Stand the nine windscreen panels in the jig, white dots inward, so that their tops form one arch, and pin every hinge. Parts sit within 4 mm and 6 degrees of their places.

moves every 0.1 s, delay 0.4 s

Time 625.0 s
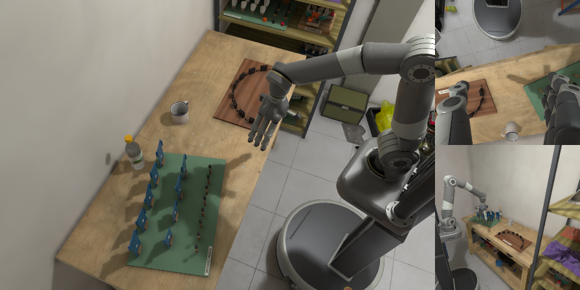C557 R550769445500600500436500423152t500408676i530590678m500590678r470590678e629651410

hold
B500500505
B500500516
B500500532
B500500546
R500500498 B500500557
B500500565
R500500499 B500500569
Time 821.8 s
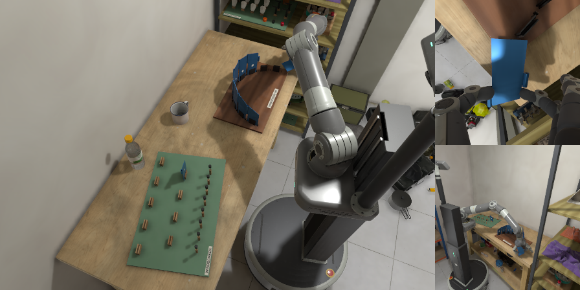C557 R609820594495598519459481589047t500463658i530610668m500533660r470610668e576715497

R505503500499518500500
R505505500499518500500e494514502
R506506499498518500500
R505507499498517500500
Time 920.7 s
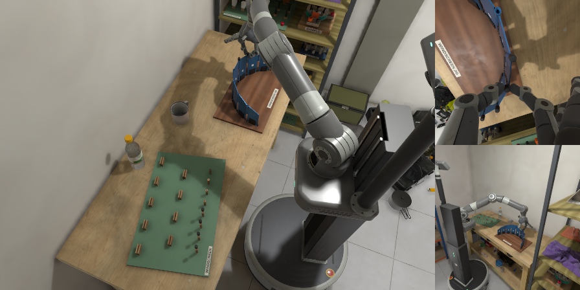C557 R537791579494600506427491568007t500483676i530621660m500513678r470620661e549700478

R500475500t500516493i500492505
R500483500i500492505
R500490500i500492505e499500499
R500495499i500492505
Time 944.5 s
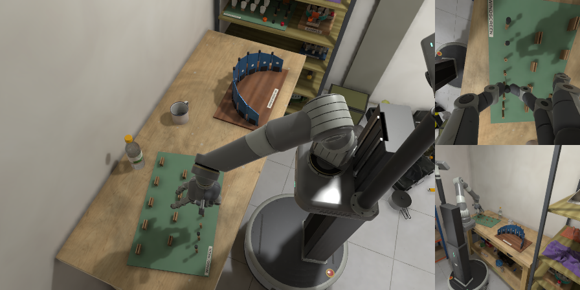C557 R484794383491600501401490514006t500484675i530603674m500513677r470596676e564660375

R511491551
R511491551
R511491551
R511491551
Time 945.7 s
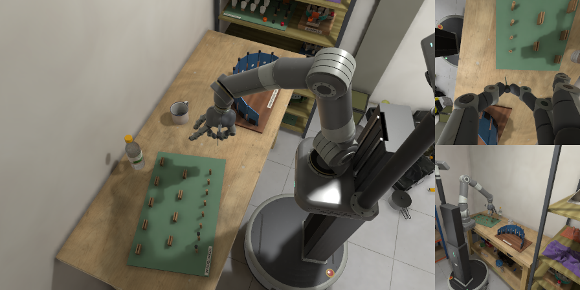C557 R499781451491600501401491514006t500484675i530603674m500513677r470595676e568653402

R511490551e485506514
R511491551e483508515
R510491550e484509518
R511491550501500500500e485509521
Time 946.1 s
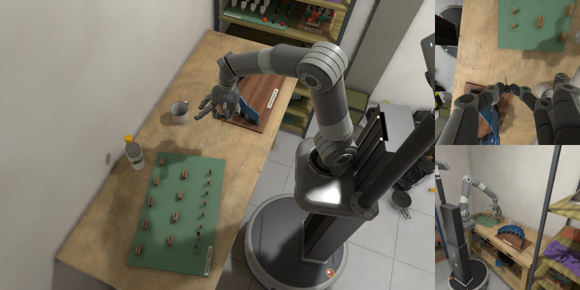C557 R504777474491600501401491514006t500484675i530603674m500513677r470595676e563654409

R511491551e485510523
R511491551e485512526
R511493550
R511494550
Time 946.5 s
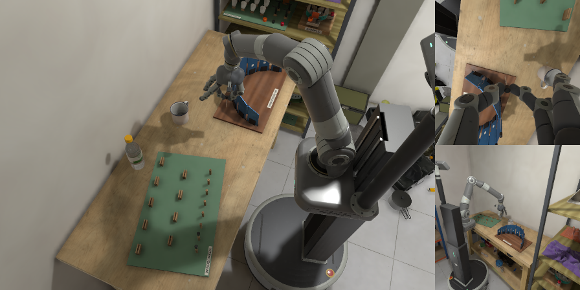C557 R509773496492600501401491514006t500484675i530603674m500513677r470595676e556658418

R510496547
R509501540
R507506530
R504508518
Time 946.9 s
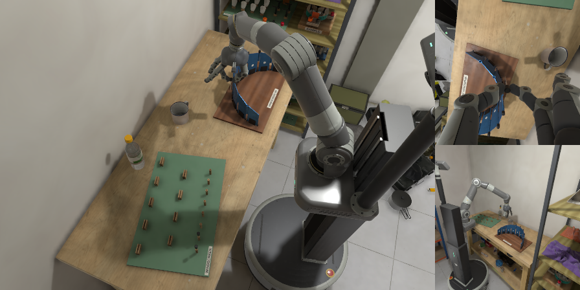C557 R514770519492600501401492514006t500484675i530603674m500513677r470595676e549665431

R502508508
R501506502
R500505500
hold
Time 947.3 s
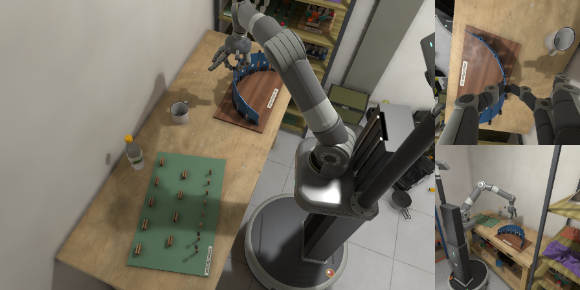C557 R517772533492600501401492514006t500484675i530603674m500513677r470595676e547670442

R500502500
hold
hold
hold
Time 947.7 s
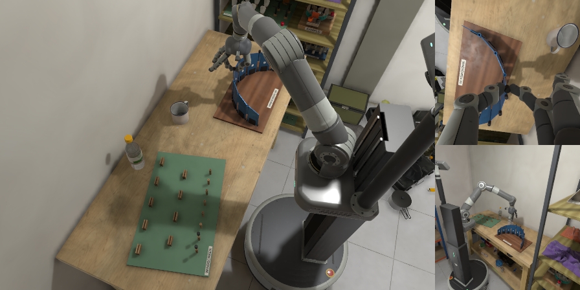C557 R518774533491600501401491514006t500484675i530603674m500513677r470595676e546671442

R500504500
R501508500
R501511500e495504500
R500513500
R500517500
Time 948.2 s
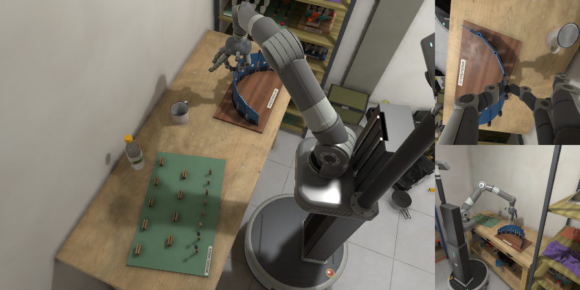C557 R518774534491600502401491514006t500484675i530603674m500513677r470595676e546671443

R501520500
R500522500
R499522499
R500519499
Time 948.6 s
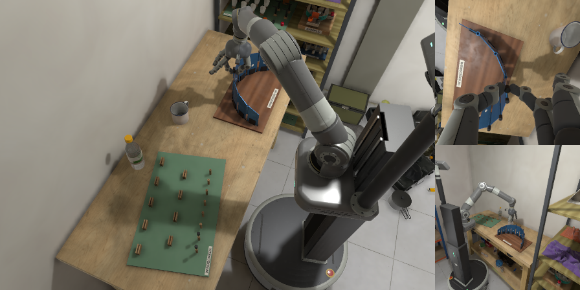C557 R518780534491600501401491514006t500484675i530603674m500513677r470595676e544674444

R501514500
hold
R500501500
hold
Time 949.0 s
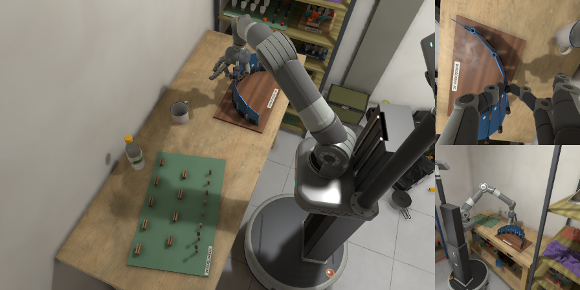C557 R518790533492600501401491514006t500484675i530603674m500513677r470595676e542677446

hold
Rt500508497i500503498m500487495
Rt500501500i500501500m500499500
R500500500t500498500m500501500
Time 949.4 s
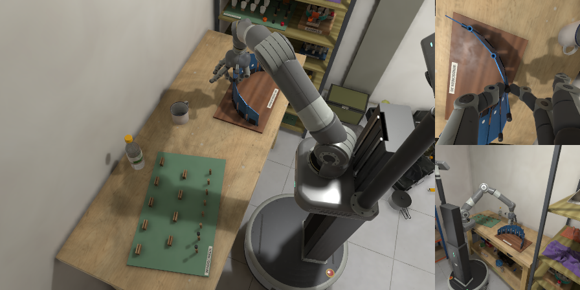C557 R518792534491600502401491514006t500484675i530603674m500513677r470595676e541677447

Rt500497500m500502500
R500500500t500496500m500503500
R500499500t500493500i500506496m500507500r500508496
R500498499t500493500i500514491m500507500r500517491
R500496500t500496500r500517490
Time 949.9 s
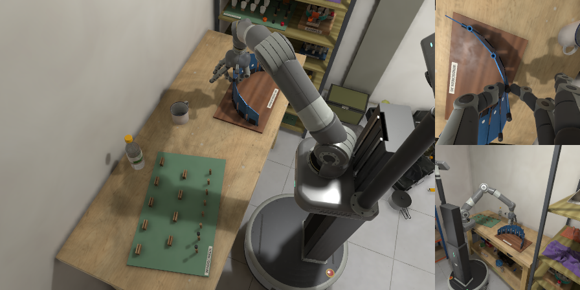C557 R518792534491600502401491514010t500482675i530603674m500515678r470595676e541677447

R500492500i500512491r500516489
R499486499i500511491r500512491
R498475493r500512491e504490487
R497467486i500506495r500508493
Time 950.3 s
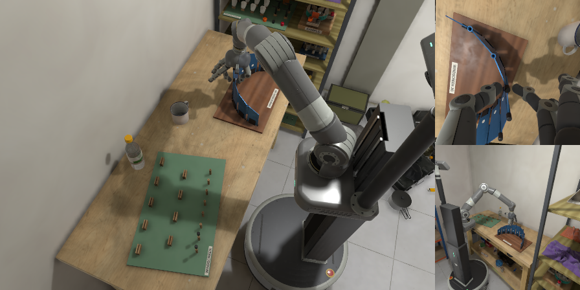C557 R518791533491600502401491514023t500475676i530613667m500522678r470609670e542677446

R494471472r500505496
R492480461
R490490453
R489498449
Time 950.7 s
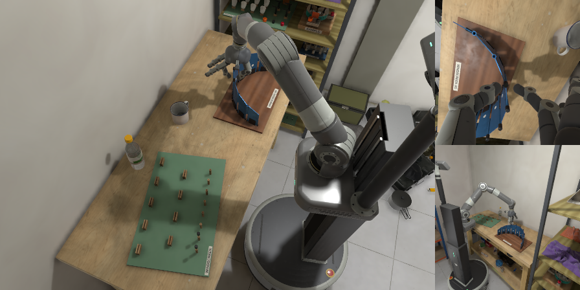C557 R517781530491600502401491514024t500475676i530623658m500523678r470622659e544672441

R489504448e511486467
R489506449e510488470
R489508449e512489473
R489509450
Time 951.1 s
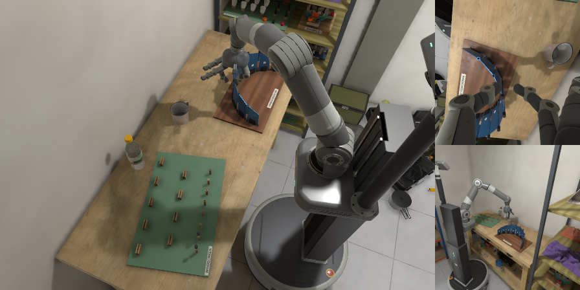C557 R513776510491600502401491514024t500475676i530625657m500523678r470625657e551663426

R489509449
R489508449
R489508449
R489509449
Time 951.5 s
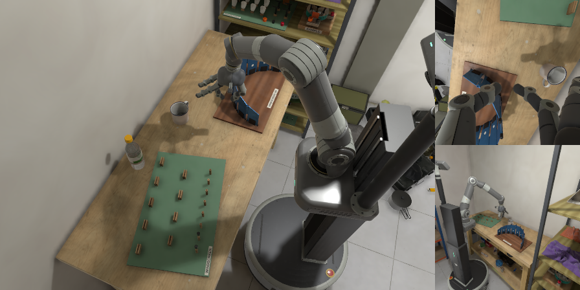C557 R508779488491600502401491514024t500475676i530625657m500523678r470624657e556658414

R489509449e510497481
R489509449e508498481
R489508449e507498484
R489508450e506499485
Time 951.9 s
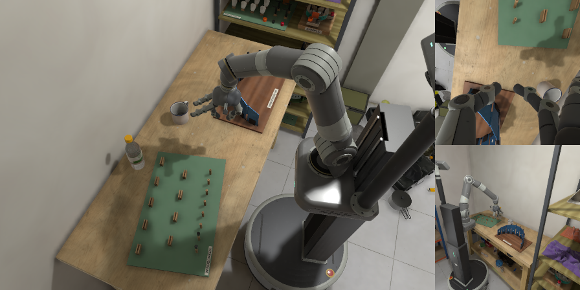C557 R503783465491600502401491514024t500475676i530625657m500523678r470624657e563654406

R490509450e504500484
R489509449e502501483
R489508449e501502482
R490509449e500504480
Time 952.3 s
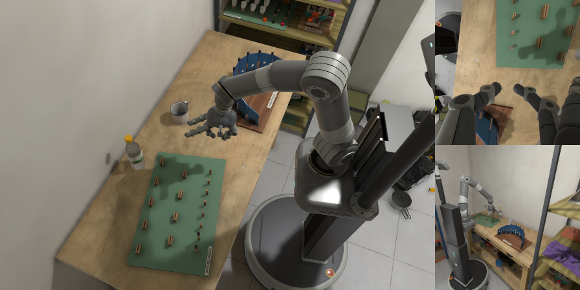C557 R498787442491600502401491514024t500475676i530625657m500523678r470624657e566654398

R489509449e499505479
R489508449e498506478
R489508449
R489509449
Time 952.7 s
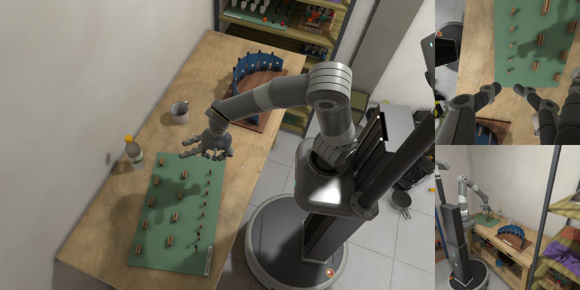C557 R493791419492600502401491514024t500475676i530625657m500523678r470624657e566655389

R489509449
R489508450
R490509450
R490510450e497514472
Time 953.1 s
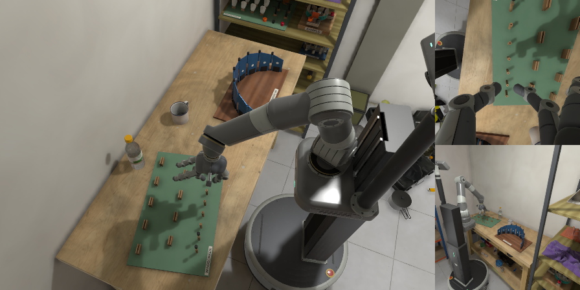C557 R488795396492600502401492514024t500475676i530625657m500523678r470624657e565659378

R489511451
R490513453
R492514462
R494514472
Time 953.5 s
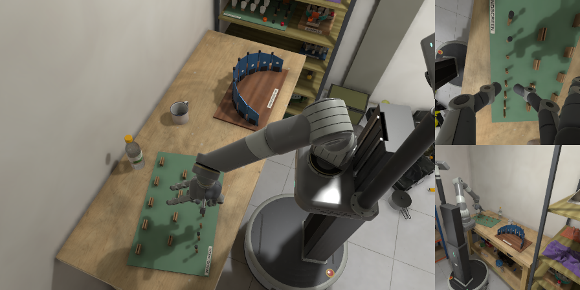C557 R483799373492600502401492514024t500475676i530625657m500523678r470624657e563664366

R497513484
R499510494
R499504498
hold
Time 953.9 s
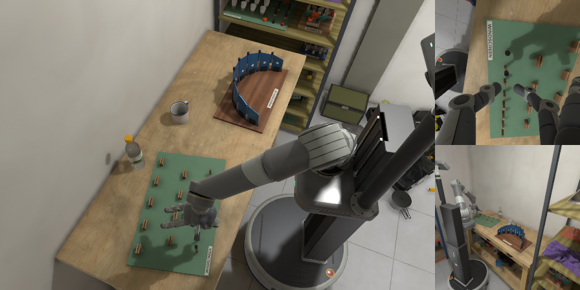C557 R480805356492600502401492514024t500475676i530625657m500523678r470624657e560672356

R500500501
hold
hold
hold
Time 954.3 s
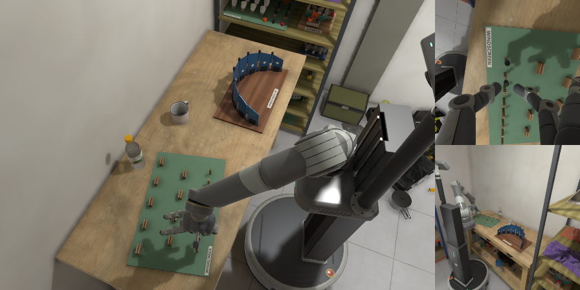C557 R479808354492600502401491514024t500475676i530625657m500523678r470624657e559673355

R500509500500501500500t500504500m500495500
R500517500
R500516500t500504500
R500510500499500501500t500504500m500495500
R501505501t500504500m500495500
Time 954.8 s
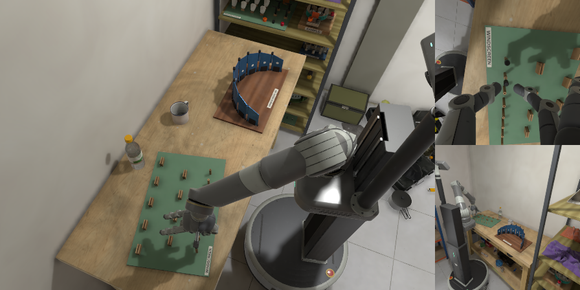C557 R479808354491600502401491514024t500475676i530625657m500523678r470624657e558674355

Rt500504500m500495500
Rt500504500m500495500
Rt500500501m500499499
Rt500506498i500498502m500489496r500498501
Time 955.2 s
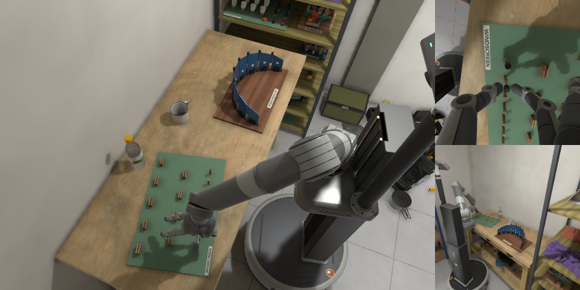C557 R479814354491600501402491515014t500480676i530625657m500517678r470624657e556676354

R500498500t500512495i500494505m500480491r500495504
R500492500t500516492i500491508m500475487r500491507
R500483500i500491507m500476488r500492506e510494500
R500473501t500517493i500492506m500475488r500495504
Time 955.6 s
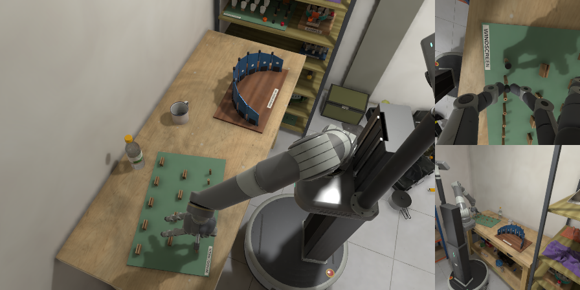C557 R479815354491600501402491515010t500481676i530625657m500514678r470624657e556676354

R500468500i500492506r500498501
R500479500i500492505
Ri500492505r500499500
R500500500i500495503r500495503
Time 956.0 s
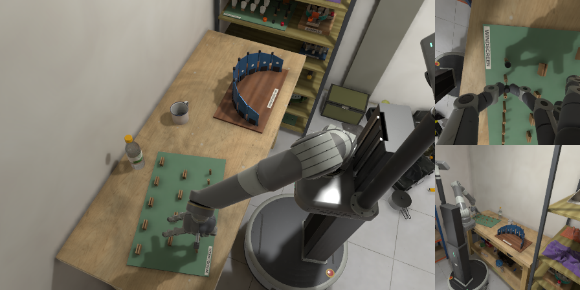C557 R479809354491600501402491515006t500483675i530616665m500512677r470610669e560673355

Ri500494503r500493504
R500499502
R501494505i500495503r500495502
R503489511i500495502r500496502
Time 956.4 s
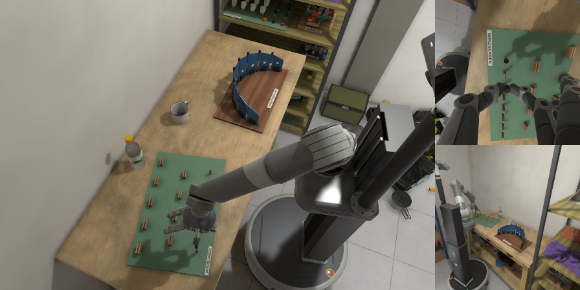C557 R479802354491600501402491515006t500483675i530606671m500512678r470608670e562670357

R508486527500498500500i500495502r500496502
R511485542i500497501r500495502
R513486550500498499500i500497501
R514489552501497499500
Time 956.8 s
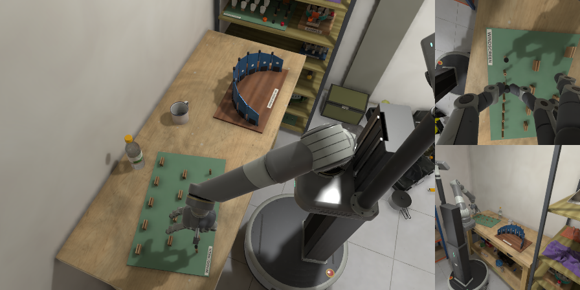C557 R480800356491600501402491515006t500483675i530601674m500512678r470601674e563668359

R513490552501497500500e507486527
R514491552500497500500e507487527
R514491553500497499500
R514491554501497499500
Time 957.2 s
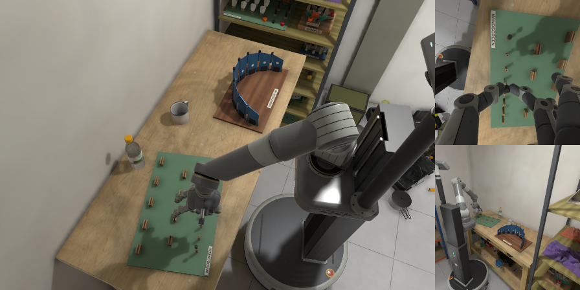C557 R485794374491600500401491511006t500483675i530596676m500512678r470595676e567660372

R514491553501497499500
R514491552501498500500
R514491552501498500500
R513491553501497499500
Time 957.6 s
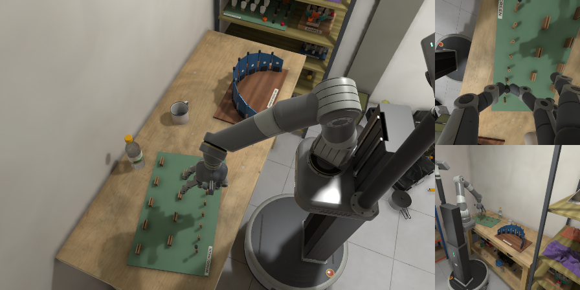C557 R491790398491600500401491506006t500483675i530595676m500512678r470595676e570654385

R513492553501497499500e502498515
R514492552500498500500e501499513
R514491552501497500500
R514491553501497499500
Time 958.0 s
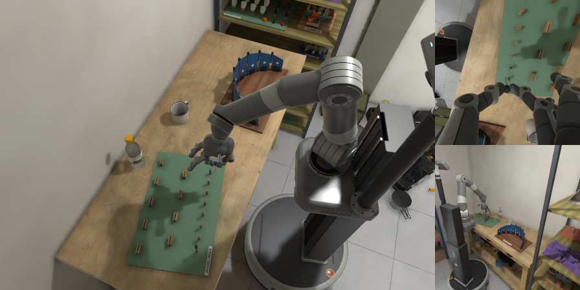C557 R497786421491600500400491502006t500483675i530595676m500512678r470595676e573651397

R513491553501498499500
R513492552501498500500
R514491552500497500500
R514491553500497499500
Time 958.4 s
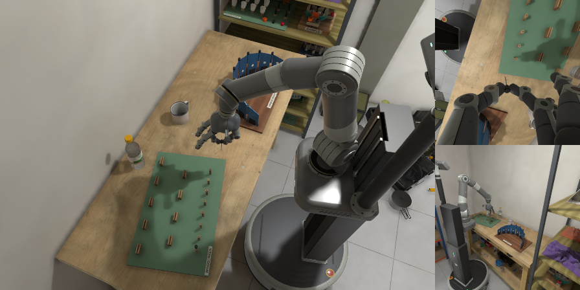C557 R504782445491600500400491497006t500483675i530595676m500512678r470595676e573651403

R513492553501497499500
R513492552501497500500e481508515
R514491552501498500500e480509517
R515492553501498500500e481510522
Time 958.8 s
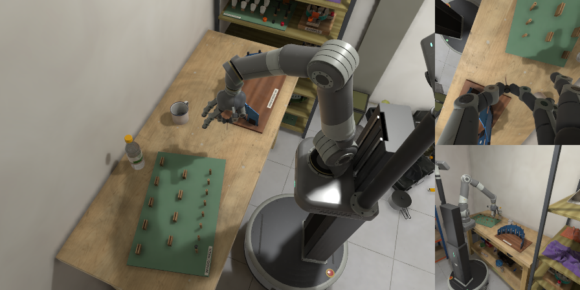C557 R510778469491600499401491493006t500483675i530595676m500512678r470595676e568653409

R514495552500497500500e481512526
R513497550500497500500e482513528
R511501543501498500500e485513525
R509505533501499500500
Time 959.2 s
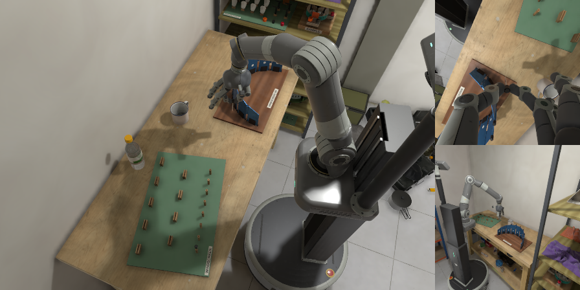C557 R516774492492600499401492489006t500483675i530595676m500512678r470595676e559657418

R505508519
R503509509
R501507503
R500505500
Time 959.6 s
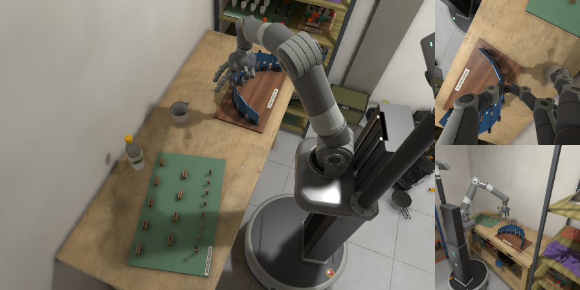C557 R522774513492600498401492485006t500483675i530595676m500512678r470595676e552663430

R500503499
R500502499
R500501500
hold
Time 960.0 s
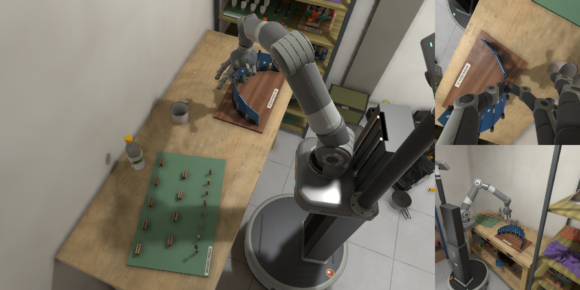C557 R523777517492600499401492485006t500483675i530595676m500512678r470595676e550664432

hold
hold
R500503500500499501500
R500507501
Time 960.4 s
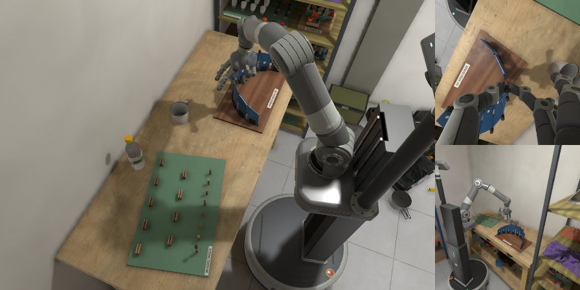C557 R523778517492600499401492485006t500483675i530595676m500512678r470595676e550664432

R501511501
R501513500
R500517499
R499521500
R500523501
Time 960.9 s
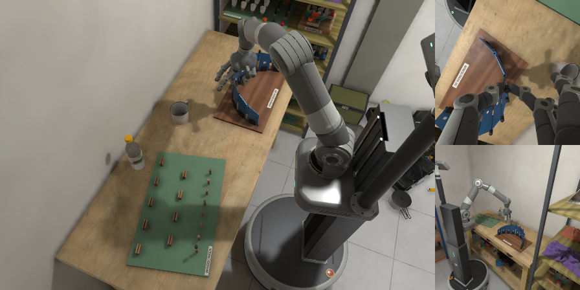C557 R523781517491600499402491484006t500483675i530595676m500512678r470595676e550665433

R500522500
R500518499e491507503
R500513499
R500507500
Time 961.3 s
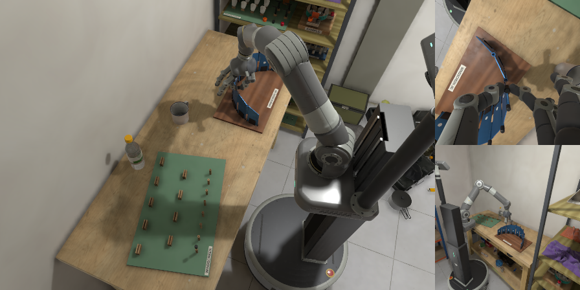C557 R523790517491600499402491484006t500483675i530595676m500512678r470595676e547668436

hold
hold
hold
Rt500512495m500481492r500499500
